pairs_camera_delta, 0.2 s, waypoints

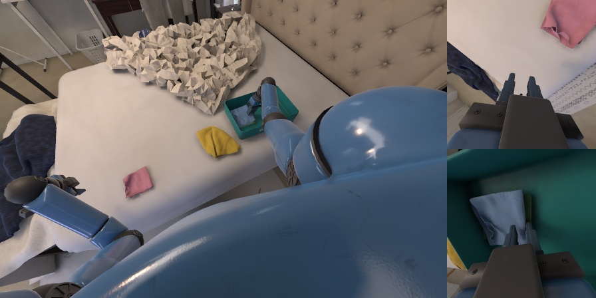R 177 -240 979, -27 45 85, 89 -24 40, 21. L -612 166 624, -29 24 93, 67 74 2, 28. Base. Camera 809, 0 -48 -88

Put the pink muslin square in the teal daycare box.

R: position x=+5 y=-3 z=+0 rotation rx=+1.0 ry=+1.8 rz=-1.0 | L: position x=+0 y=+0 z=+0 | base forward=+0 left=+0 turn_left=+0.0
